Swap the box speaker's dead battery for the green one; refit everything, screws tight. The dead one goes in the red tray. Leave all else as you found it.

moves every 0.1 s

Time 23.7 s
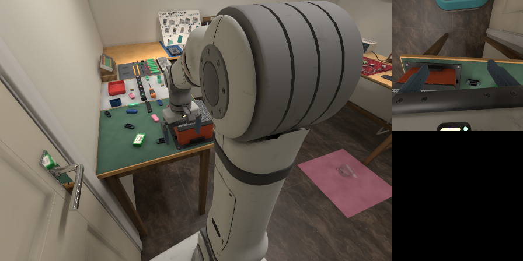C543 R488616364500600500411500454110e513518284 E472543

hold
E510507
E535525
E569548
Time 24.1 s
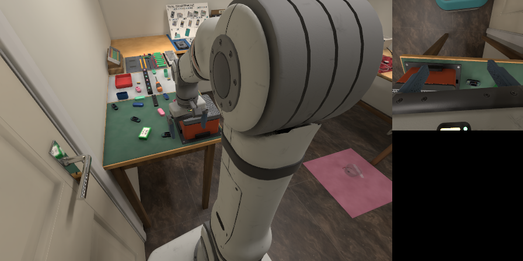C546 R497615365500600500408500460110e517517284 E476546

E599569
E613579
E607575
E582557
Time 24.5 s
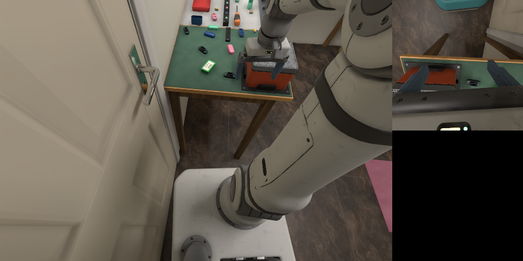C563 R556609357500600500400500503110e538511275 E501563

hold
hold
hold
hold
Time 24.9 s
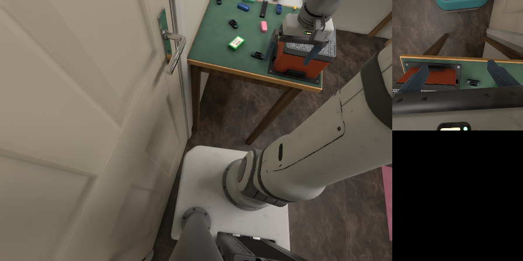C568 R570608350500600500401500515110e543510271 E508568

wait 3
B500500499
B501500495
B503500487
B504500477
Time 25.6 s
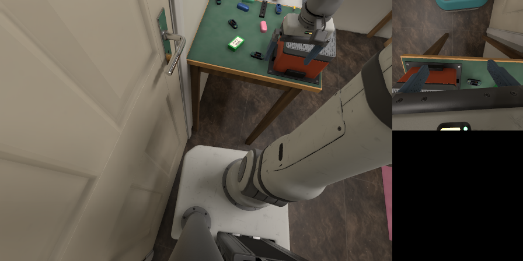C568 R570608350500600500401500515110e543510271 E508568

B505500467
B506500458
R501500500 B508499448
B510499439
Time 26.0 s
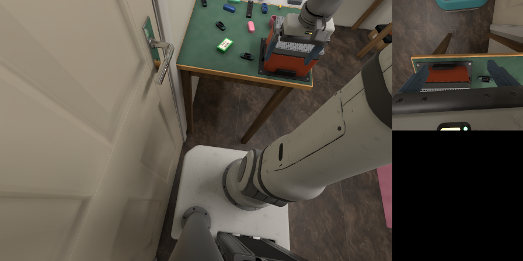C568 R570608350500600500401500515110e543510271 E508568

R501500500 B511499431
B512498422
B513498414
R501500500 B514497407
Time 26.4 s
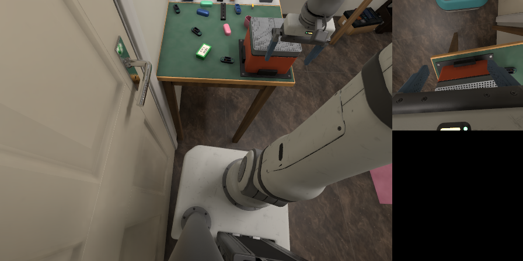C568 R570608350500600500401500515110e542510270 E508568

B515496401
B516495394
R501501500500501500500 B517495392
B516495390
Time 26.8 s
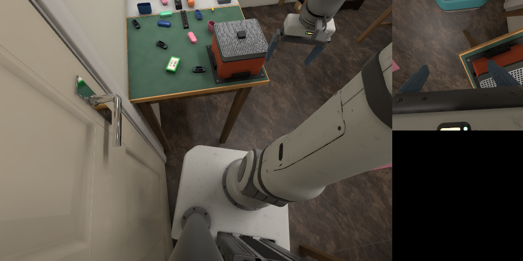C568 R570608350500600500401500516110e543510270 E508568

B518492389
B517492388
B517492388
B519488394
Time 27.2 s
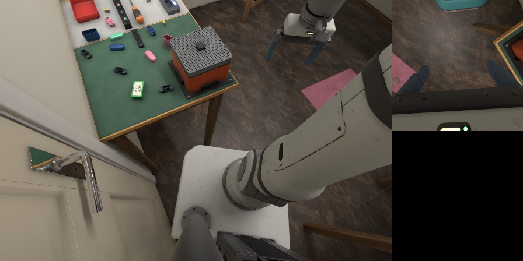C568 R570608350500600500401500516110e542510270 E508568

B518490400
B518489399
B521484408
B518489414
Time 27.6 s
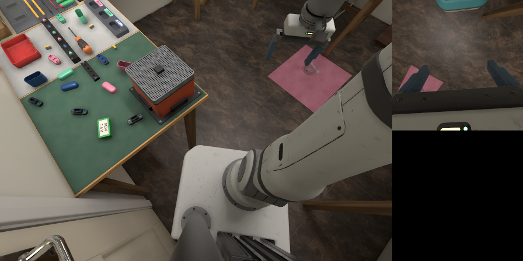C568 R570609350500600499401500516110e542510270 E508568

B518487417
B520483426
R503502503 B515487429
B514485432
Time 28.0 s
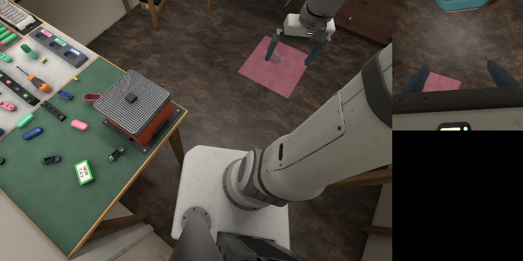C568 R571608350500600500401500516110e544510272 E508568

B514482438
B510483436
B510481440
B508480446
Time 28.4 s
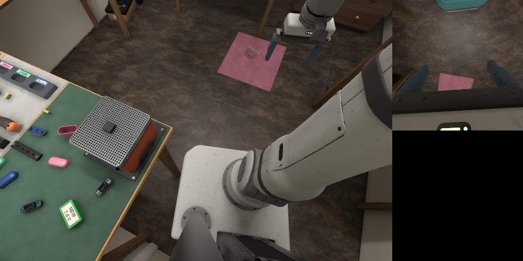C568 R570608350500600500401500516110e542510270 E508568

R499500500500499500500 B505481450
B505478458
B504478466
B502478473
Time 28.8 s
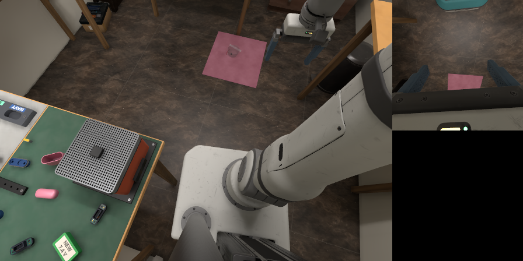C568 R570608350500600500401500515110e543510271 E508568

B500477482
B498477488
hold
hold
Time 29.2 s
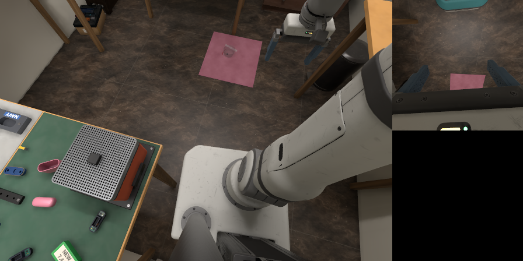C568 R570608350500600500401500515110e543510271 E508568

B500500500
B501500501
B502500504
B503500506
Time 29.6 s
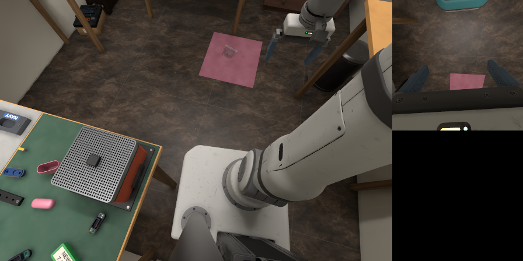C568 R570608350500600500401500515110e543510271 E508568

B508500511
B512500518
B516501526
B520501533
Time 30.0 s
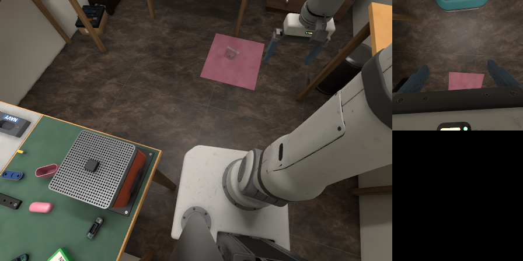C568 R570608350500600500401500515110e543510270 E508568

R499500500 B525502538
B528502544
B531503550
B534503553
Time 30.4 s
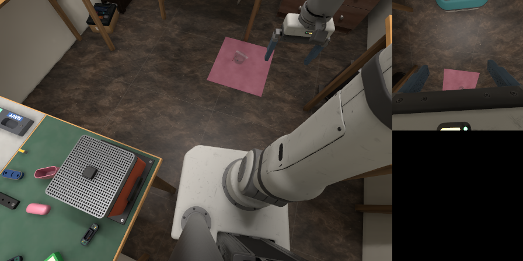C568 R570608350500600500401500515110e543510269 E508568

B538504557
B541505560
B543506561
B546506561
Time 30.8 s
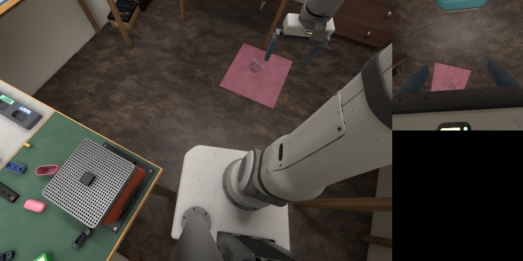C568 R570608350500600500401500515110e543510269 E508568

R499500501 B548507562
B550507560
B551508562
R500500500 B554509561
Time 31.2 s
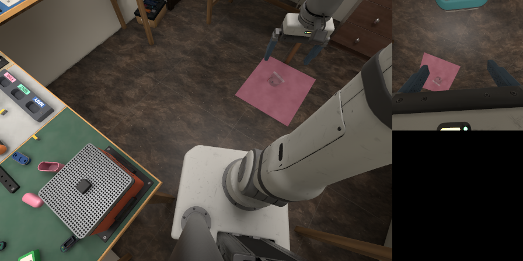C568 R570608350500600500401500515110e543510268 E508568

B555509559
B558510557
B559510556
B560510556
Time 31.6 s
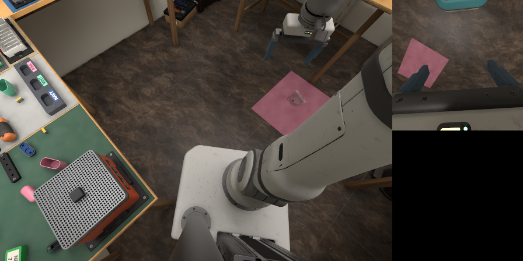C568 R570608350500600500401500515110e543510268 E508568

B561512555
B562512555
B563512558
B564513558
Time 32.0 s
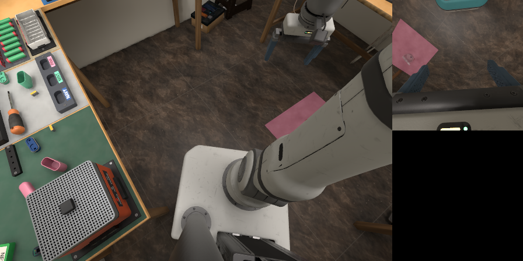C568 R570608350500600500401500515110e543510268 E508568

B564513560
B564514561
B565515561
B563515560
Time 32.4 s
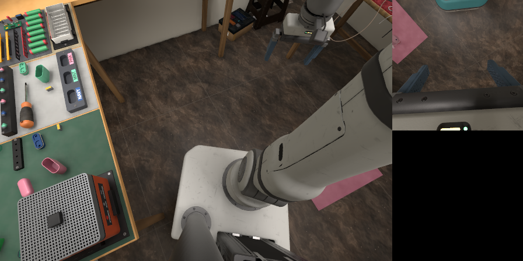C568 R570608350500600500401500515110e543510267 E508568

B561515559
B561517557
B559517556
B557517554
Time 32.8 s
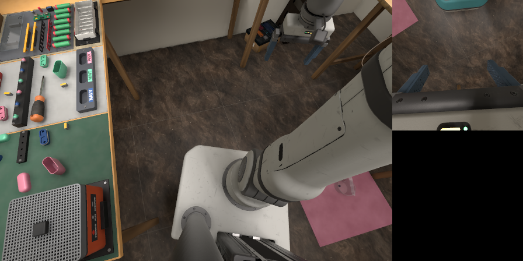C568 R570608350500600500401500515110e543510268 E508568

B556518551
B554519549
B551519548
B549520545
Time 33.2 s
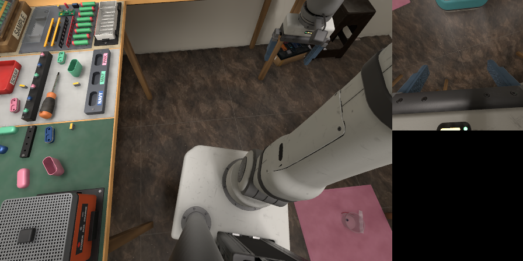C568 R570608351500600500401500515110e543510269 E508568

B546521543
B543520540
B540522536
B537522534
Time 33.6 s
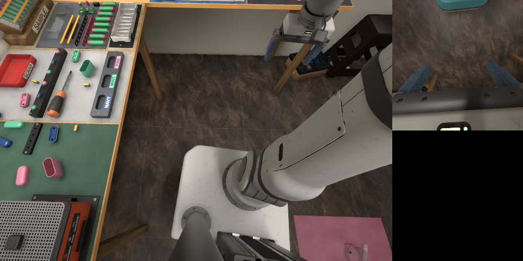C568 R570608350500600500401500515110e543510271 E508568

B533522532
B530523527
B527523523
B524524520
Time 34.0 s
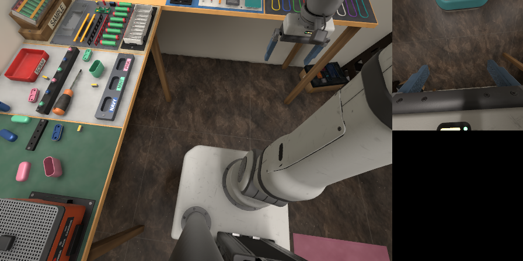C568 R570608350500600500401500515110e543510271 E508568

B521524516
B517524512
B514525507
B512525502
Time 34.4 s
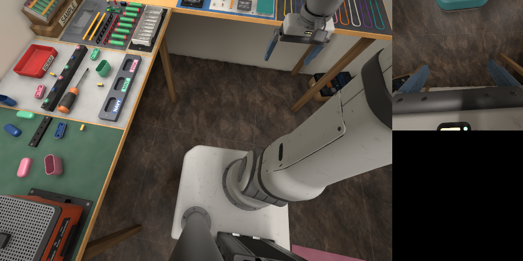C568 R570608350500600500401500515110e543510271 E508568

B509525498
B506525493
R501500499 B503526492
B502526495
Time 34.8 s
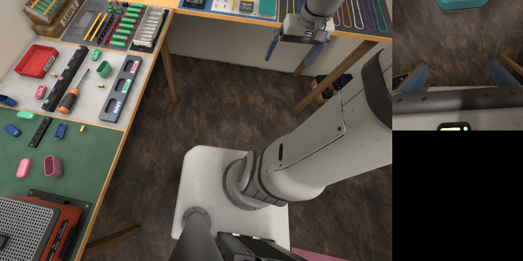C568 R570608350500600500401500515110e543510271 E508568

B502525503
B504525514
B506525526
R499500501 B508525536
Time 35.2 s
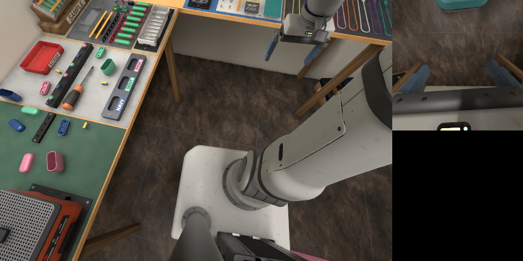C568 R570608350500600500401500515110e543510271 E508568

B509526543
R499500500 B511526548
B512526554
B514526560
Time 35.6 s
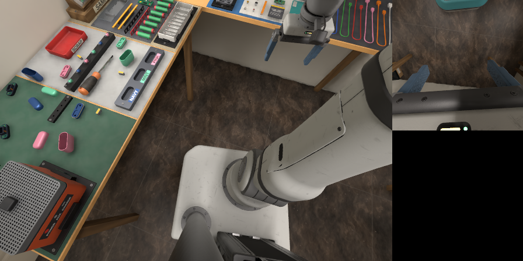C568 R570608350500600500401500515110e543510270 E508568

B515526566
B517527571
R499500501 B518527575
B519527581
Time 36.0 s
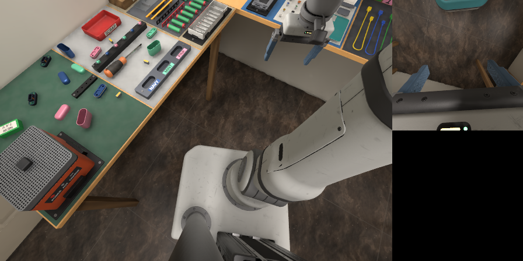C568 R569608351500600500401500515110e543510270 E508568

B521528585
B522529589
B522527592
R501499498 B523529595
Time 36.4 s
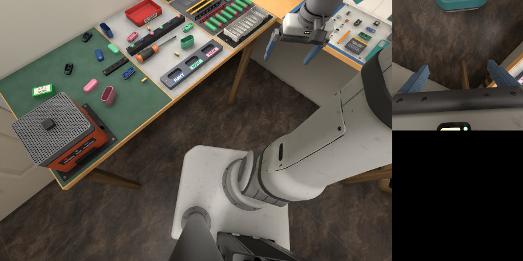C568 R569608351500600500401500515110e543510270 E508568

B524530595
B520527594
B522531591
B521531587
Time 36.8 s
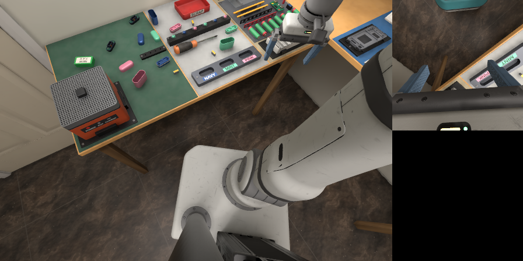C568 R570608350500600499401501515110e544509268 E508568

B517527584
B519532579
B517532576
B514529575
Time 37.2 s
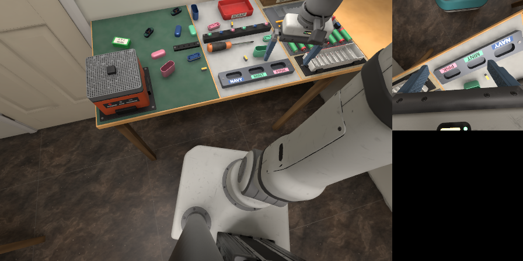C568 R569608351500600500401500515110e543510271 E508568

B515534567
B512533565
R503499497 B510533563
B510536554
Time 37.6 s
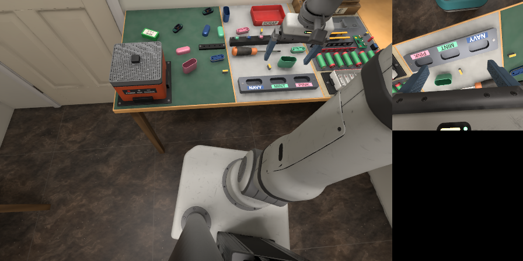C568 R569608351500600500401500515110e543510270 E508568

B507535550
B506536544
B505538534
B502537527
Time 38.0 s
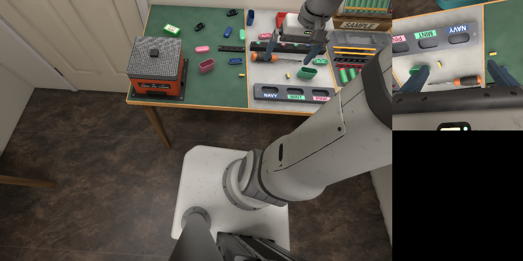C568 R569608350500600500401500515110e543510270 E508568

R502499498 B500538518
B499539510
B498539506
R501500499
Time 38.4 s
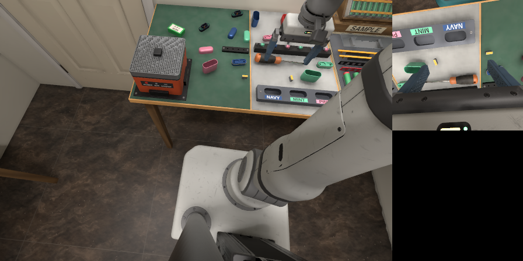C568 R570608350500600500401500515110e543510271 E508568

hold
hold
hold
hold
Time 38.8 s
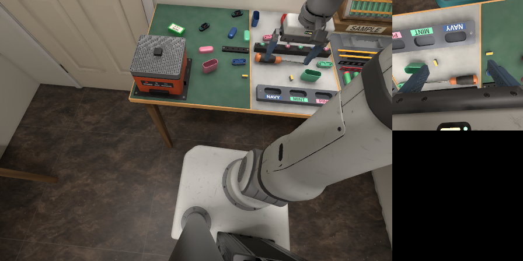C568 R570608350500600500401500515110e543510271 E508568

B500500500
E500488
E500464
E500436
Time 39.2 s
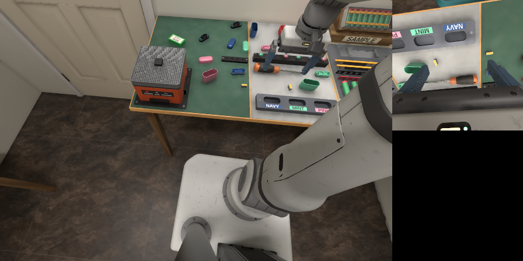C564 R570609349500600500401500515110e543511270 E508564

E500423
E500432
hold
hold
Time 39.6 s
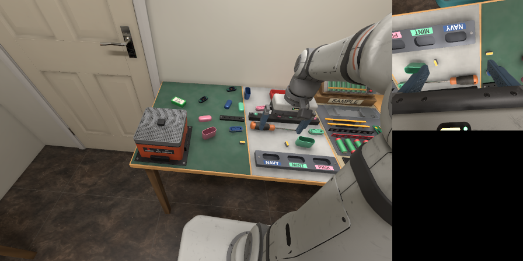C549 R570614345500600500401500515110e543516266 E508549

hold
hold
hold
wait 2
R498492500
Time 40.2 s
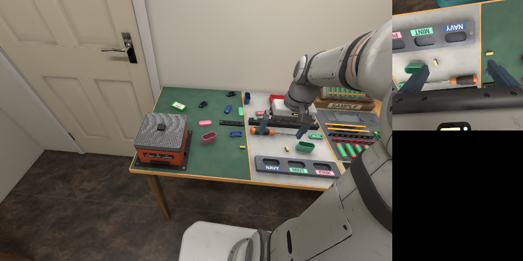C548 R570614345500600500401500515110e543516266 E508548

R494484500500500500460
R479483501500500500460
R464487503500499500460
R452490505500499500460
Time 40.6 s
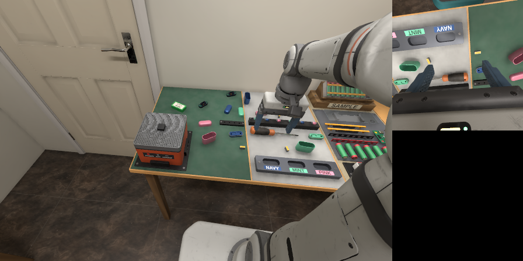C548 R562608346500600500401500515090e541516262 E508548

R448493504500499500460
R446494504500500501460
R445494505500500501500
R445494505
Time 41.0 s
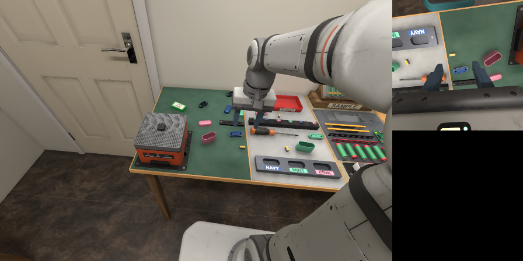C548 R540605348501600500401501514054e540516261 E508548

R445495504500499501500
R446495504
R446495505500499501500
R446495505
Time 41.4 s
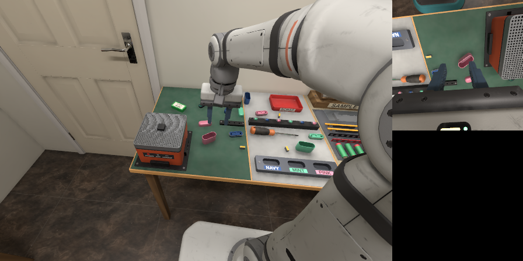C548 R518603350500600500401500513041e539516265 E508548

R445495505
R445494504
R445495505500499500500
R446495505
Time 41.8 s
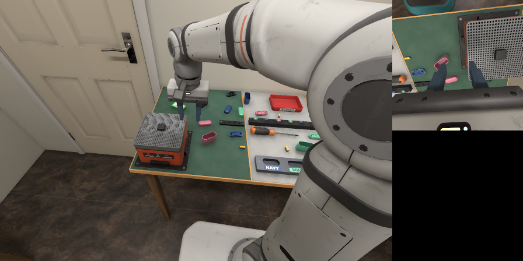C548 R495601352501600500401501512041e533517272 E508548

R446495505500499501500
R448495505
R452495504
R463497503
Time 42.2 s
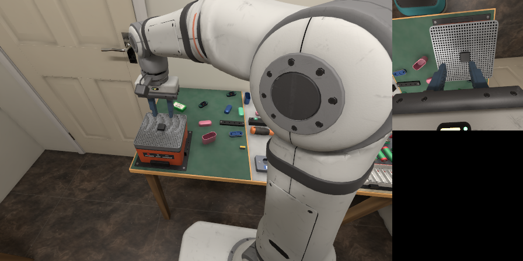C548 R472598355500600500401500512041e525519280 E508548

R475498502
R487498501
R495499500500499500500
hold
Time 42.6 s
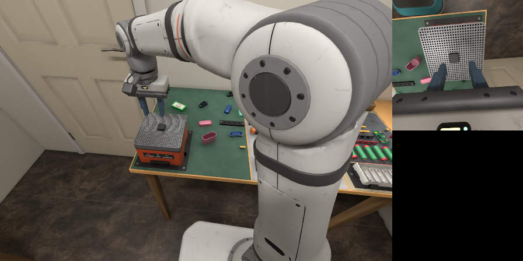C548 R467598355501600500401500511041e521521283 E508548

R501500500
hold
hold
R502507501
R504515502
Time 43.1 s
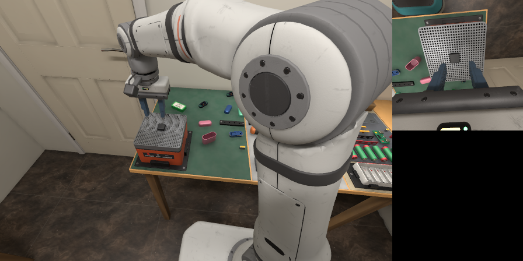C548 R467600355500600500401500511041e521521283 E508548

R506524504500501500500
R506529504
R504529503
R502524501
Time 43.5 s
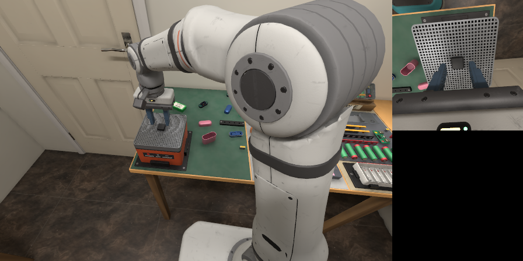C548 R469611357500600500401500512041e520522285 E508548

R501519500
R501516500
R500510500
hold
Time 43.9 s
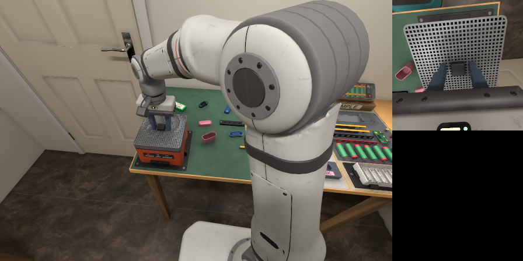C548 R470617357500600500401500512041e519522287 E508548

hold
R500499500500500500460
hold
hold
